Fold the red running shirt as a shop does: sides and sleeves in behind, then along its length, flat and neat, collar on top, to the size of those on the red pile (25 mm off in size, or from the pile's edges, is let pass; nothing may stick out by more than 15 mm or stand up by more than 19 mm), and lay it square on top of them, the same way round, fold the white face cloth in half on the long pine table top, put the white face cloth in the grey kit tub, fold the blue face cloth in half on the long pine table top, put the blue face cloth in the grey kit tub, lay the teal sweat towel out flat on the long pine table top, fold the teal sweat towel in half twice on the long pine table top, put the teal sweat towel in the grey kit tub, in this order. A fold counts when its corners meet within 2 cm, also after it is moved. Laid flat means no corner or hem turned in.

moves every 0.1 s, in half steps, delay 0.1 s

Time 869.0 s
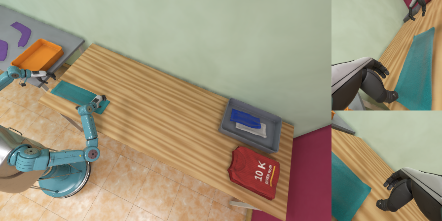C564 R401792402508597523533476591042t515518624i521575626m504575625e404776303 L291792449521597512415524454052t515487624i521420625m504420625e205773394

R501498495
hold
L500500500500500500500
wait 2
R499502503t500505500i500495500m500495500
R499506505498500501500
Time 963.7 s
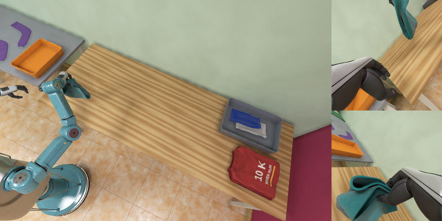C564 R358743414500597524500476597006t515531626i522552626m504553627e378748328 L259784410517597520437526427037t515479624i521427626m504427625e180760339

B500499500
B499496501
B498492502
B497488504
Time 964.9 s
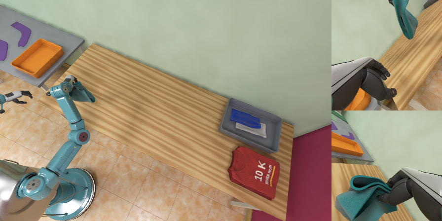C564 R370743407499597524496476597006t516531626i522552626m504553627e393748322 L271784399516597521441526424037t515479624i521427626m504427625e194760325

B489459512
R502500499 B488456513
B487454513
B486451514
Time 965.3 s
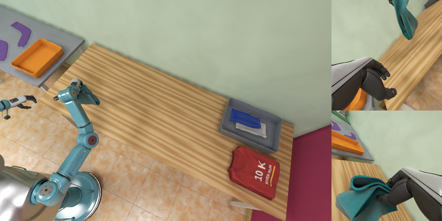C564 R379743402499597524492476597006t516531626i522552626m504553627e406748317 L281784390515597521443526422037t515479624i521427626m504427625e208760313

B486448515
B485446516
B484444517
B484442517
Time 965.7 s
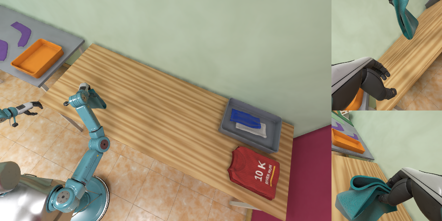C564 R393743395497597524488476596006t516531626i522552626m504552627e424748311 L295784379514597522447526419037t515479624i521427626m504427625e226760298

B484439518
B483437518
B482436519
B482434520
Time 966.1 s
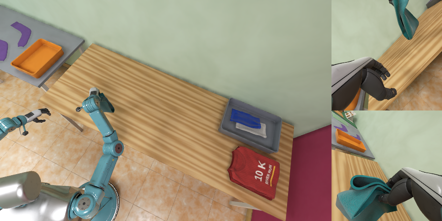C564 R411743386496597523482476595006t516531626i522552626m504552627e445748306 L315784364513597523452526416037t515479624i521427626m504427625e248760282

B482433520
B481431520
B481430520
B481429521
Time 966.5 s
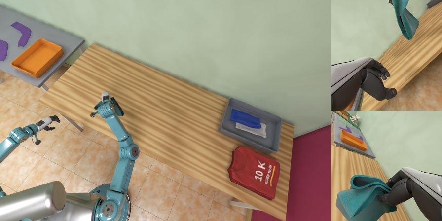C564 R430743379495597523476476594006t516531626i522552626m504552627e468748301 L335784351511597523457526414037t515479624i521427626m504427625e273760265

B480429521
B480428521
B480427521
B480427522
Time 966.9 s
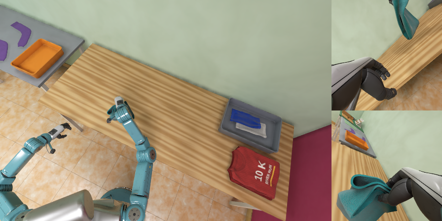C564 R448743373493597523471476593006t517531626i522552626m504552627e493748297 L355784340510597524462526411037t515479624i521427626m504427625e301760249

B480427522
B481427521
B481427521
B480427521
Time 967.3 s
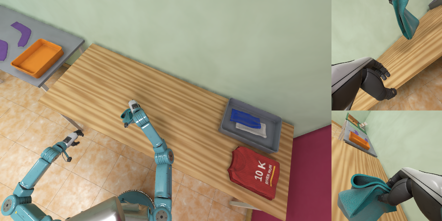C564 R472743367492597522464476590006t517531626i522552626m504552627e520748295 L382784327508597525469526409037t515479624i521427626m504427625e331760234

B480428521
B480429521
B481430521
B481430521
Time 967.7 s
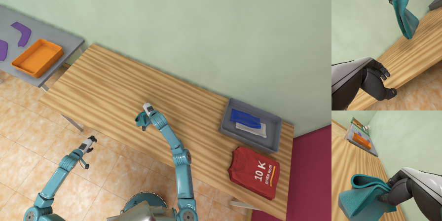C564 R490743364490597522459476588006t517531626i522552626m504552627e546748294 L403784319507597525474526407037t515479624i521427626m504427625e361760221

B482431520
B482433520
B482435519
B482437519
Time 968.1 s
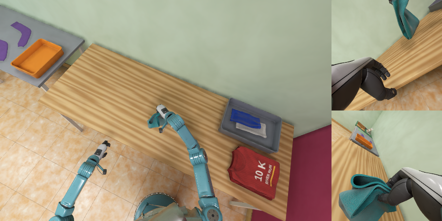C564 R513743362489597521453476585006t517531626i522552626m504552627e570748296 L429784311505597526480526405037t515479624i521427626m504427625e390760211

B483439518
B484440517
B484442517
B485445517
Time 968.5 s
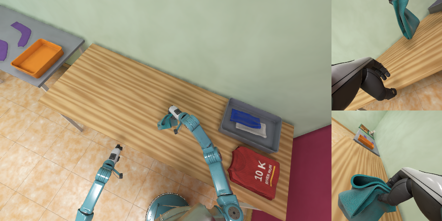C564 R531743361488597520449476582006t517531626i522552626m504552627e592748298 L450784305504597526486526405037t515479624i521427626m504427625e417760204

B485447516
B486449514
B487452514
B488455513
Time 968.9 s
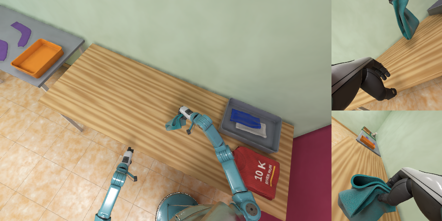C564 R545743361487597520445476580006t518531626i522552626m504552626e611748301 L466784302503597526490526404037t515479624i521427626m504427625e441760199

B488458513
B488461512
B489464511
B491467509
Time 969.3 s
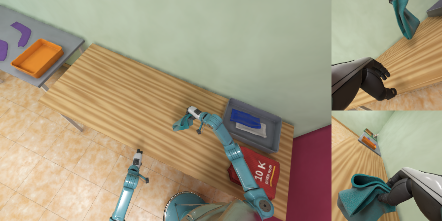C564 R559743361486597519442476578006t518531626i522552626m504552626e626748304 L483784299501597526494526404037t515479624i521427626m504427625e460760195

B492470508
B493473508
B493476507
B494480506
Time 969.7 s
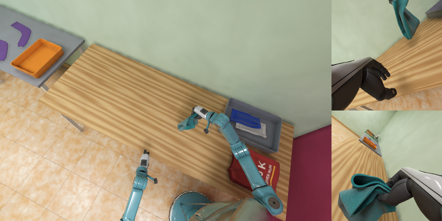C564 R567743362486597519440476576006t518531626i522552626m504552626e637748307 L492784298501597526496526404037t515479624i521427626m504427625e474760193

B495483505
B496487504
B497490503
B498494502
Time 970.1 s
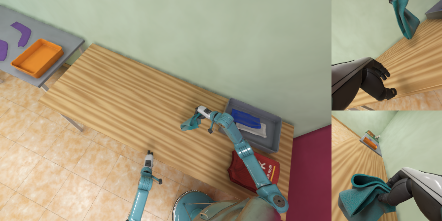C564 R573743362485597519439476575006t518531626i522552626m504552626e643748308 L498784297500597526497526403037t515479624i521427626m504427625e482760192

hold
hold
hold
hold
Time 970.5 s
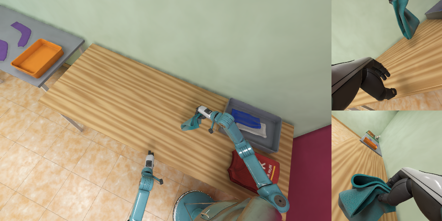C564 R573743362485597519439476575006t518531626i522552626m504552626e644748308 L499784297500597526498526403037t515479624i521427626m504427625e484760192

hold
hold
hold
hold
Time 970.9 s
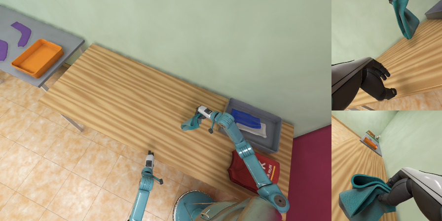C564 R573743362485597519439476575006t518531626i522552626m504552626e644748308 L500784297500597526498526403037t515479624i521427626m504427625e484760192

hold
hold
hold
hold
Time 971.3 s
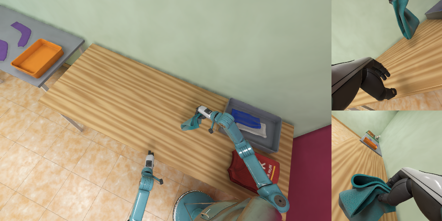C564 R573743362485597519439476575006t518531626i522552626m504552626e644748308 L500784297500597526498526403037t515479624i521427626m504427625e484760192

hold
hold
hold
hold
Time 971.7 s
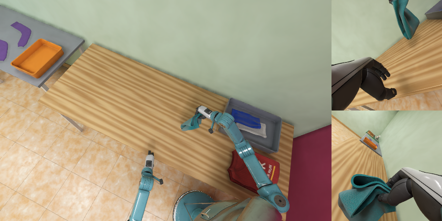C564 R573743362485597519439476575006t518531626i522552626m504552626e644748308 L500784297500597526498526403037t515479624i521427626m504427625e484760192

hold
hold
hold
hold
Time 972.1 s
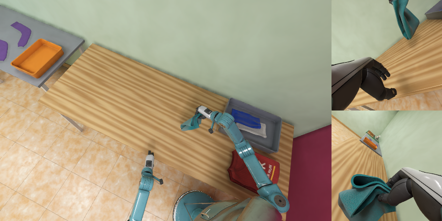C564 R573743362485597519439476575006t518531626i522552626m504552626e644748308 L500784297500597526498526403037t515479624i521427626m504427625e484760192

hold
hold
hold
hold
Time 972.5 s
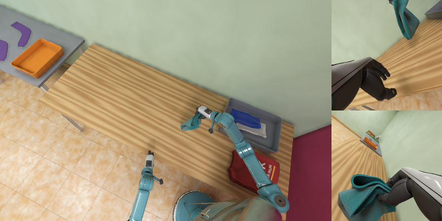C564 R573743362485597519439476575006t518531626i522552626m504552626e644748308 L500784297500597526498526403037t515479624i521427626m504427625e484760192

hold
hold
hold
hold
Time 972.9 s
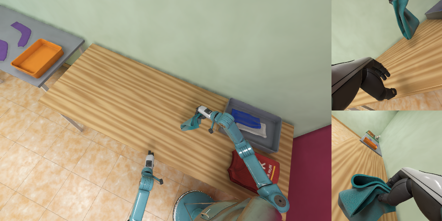C564 R573743362485597519439476575006t518531626i522552626m504552626e644748308 L500784297500597526498526403037t515479624i521427626m504427625e484760192

hold
hold
hold
hold
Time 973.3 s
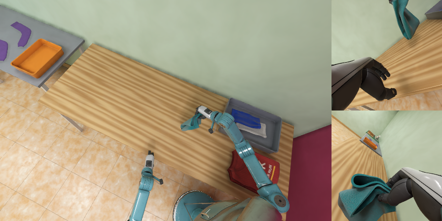C564 R573743362485597519439476575006t518531626i522552626m504552626e644748308 L500784297500597526498526403037t515479624i521427626m504427625e484760192

hold
hold
hold
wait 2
B501494502
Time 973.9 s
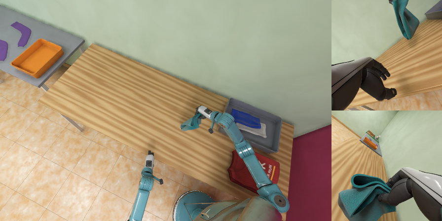C564 R573743362485597519439476575006t518531626i522552626m504552626e644748308 L500784297500597526498526403037t515479624i521427626m504427625e484760192

B504483507
B506472511
B507471511
B504481507
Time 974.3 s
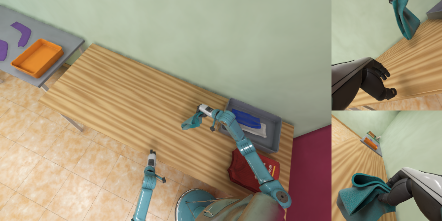C564 R576743367485597518437476574006t518531626i522552626m504552626e647748313 L504784299500597526500526403037t515479624i521427626m504427625e489760194

hold
hold
hold
hold
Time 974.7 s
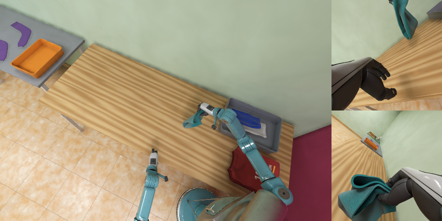C564 R577743368485597518436476573006t518531626i522552626m504552626e650748316 L505784300500597526501526403037t515479624i521427626m504427625e493760195

hold
hold
hold
hold
